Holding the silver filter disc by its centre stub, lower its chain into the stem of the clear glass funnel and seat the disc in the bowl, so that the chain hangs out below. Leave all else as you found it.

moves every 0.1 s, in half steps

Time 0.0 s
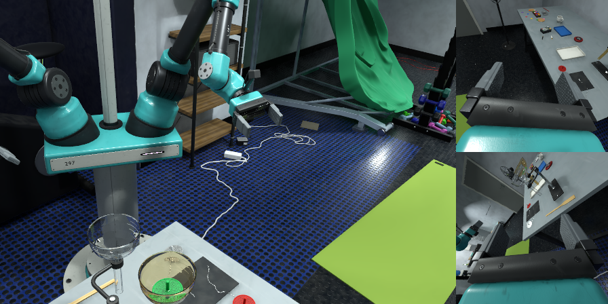C530 R376638440582514445450564442094 L535617489553528420415515449094

hold
L495504497502500501500
L485512491504502500493
L469524478508504502500
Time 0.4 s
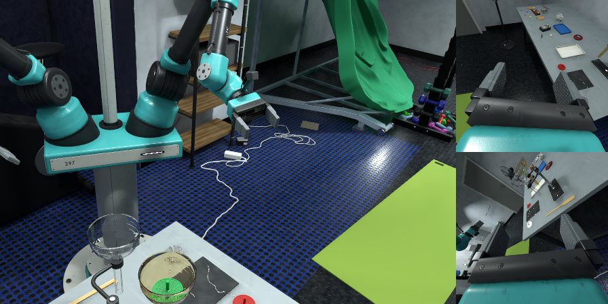C530 R376638440582514445449564442094 L532618487552530420415516450087

L453536466514504504493
L439546458517506506500
L429554452519508507494
L424558451522508506500
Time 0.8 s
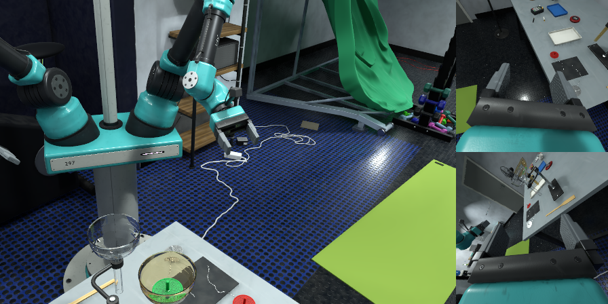C530 R377638440582514445449564442094 L520627479547541422412518456074

L424558449522508506493
L424558449522508506500
L424558451522508506494
L423558450522510506500
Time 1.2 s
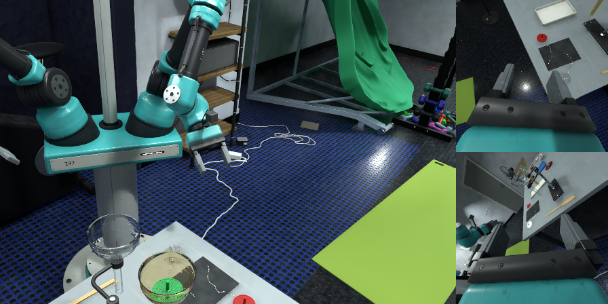C530 R377638440582514445449564442094 L502642466540557428409521465061

L423558450521510508493
L426558452521508508500
L427558451522508506494
L430562450522508506500
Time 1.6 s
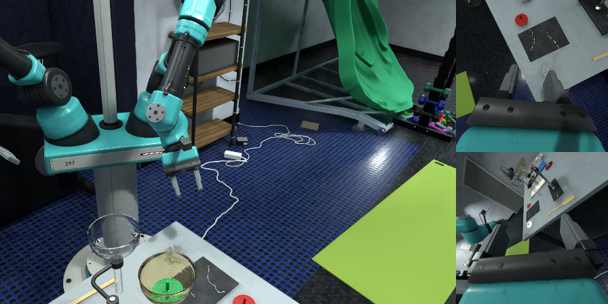C530 R376638440582514445449564442094 L485655455533570436406521474047

L432568451522508506495
L444570454521508508500
L458568458519508507500
L477556472514506504500
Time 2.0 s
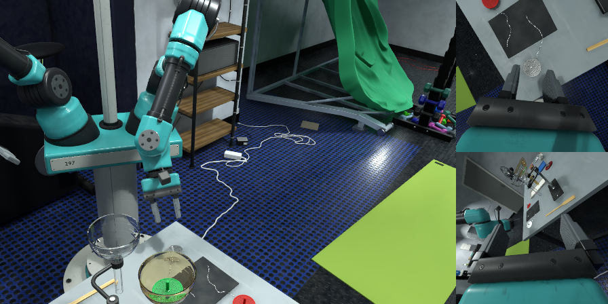C530 R376638440582514445449564442094 L474669446526580446404520483042

L492542483510504504500
L502522492
L504508498502502501497
hold
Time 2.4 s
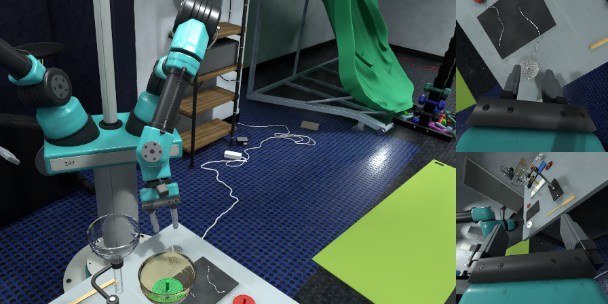C530 R376638440582514445450564442094 L474674444524582448403519485039

hold
hold
hold
L503510499
L506524499500500500492
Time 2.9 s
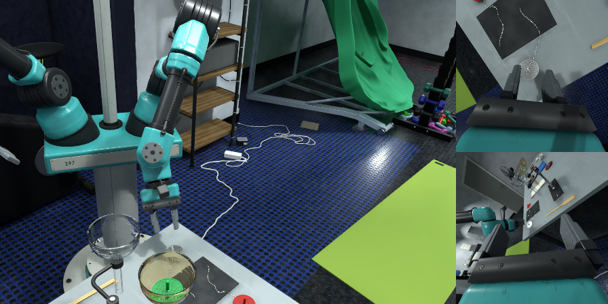C530 R376638440582514445450564442094 L474674444524582448403519485039

L511542497
L515554495502500501489
L514550492
L511538490
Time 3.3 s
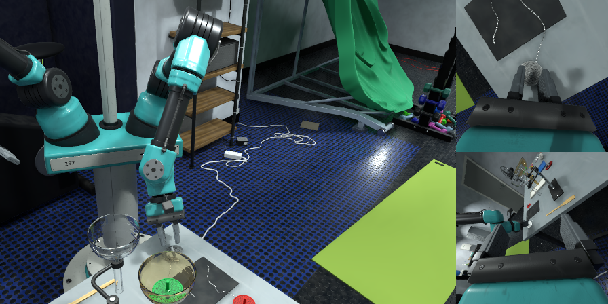C530 R376638440582514445449564442094 L477686443524583449403519485026

L504528493
L503520495
hold
L503502499500500500497
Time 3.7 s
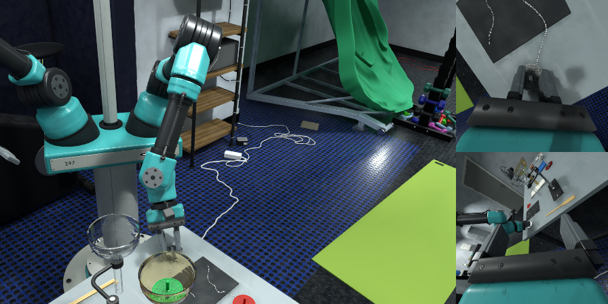C530 R376638440582514445450564442094 L478689442524583449403519485026

hold
L500500500500500500475
hold
hold
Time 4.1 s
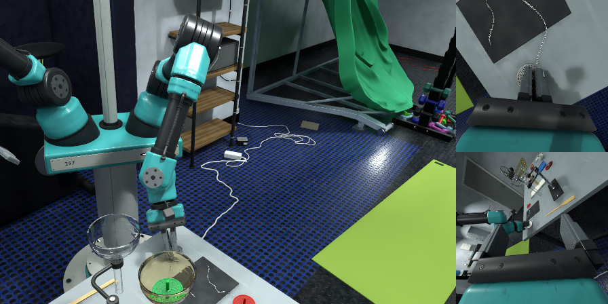C530 R376638440582514445450564442094 L478689442524583449403519485005

hold
hold
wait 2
L500482500
L500462500
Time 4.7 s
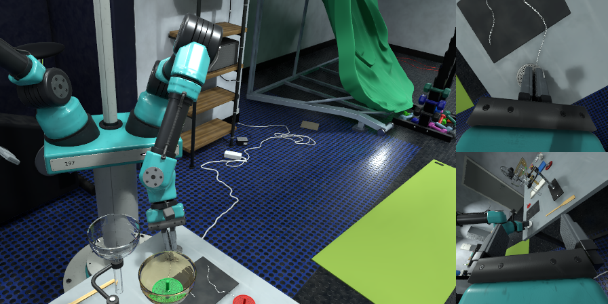C530 R376638440582514445450564442094 L478689442524583449403519485005

L501434498
L499412497499498502500
L498398496
L497398493501500503500
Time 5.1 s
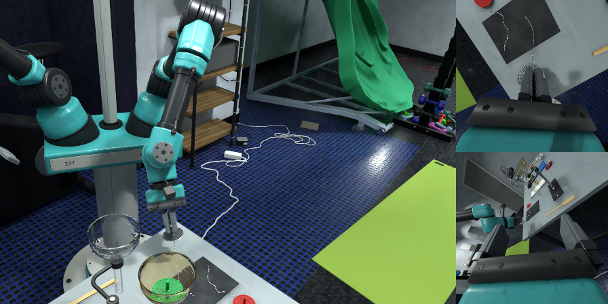C530 R376638440582514445450564442094 L478670441524582449403518484005

L496396491500500504500
L494398487500498504500
L493398484500498504500
L493398481500498504500
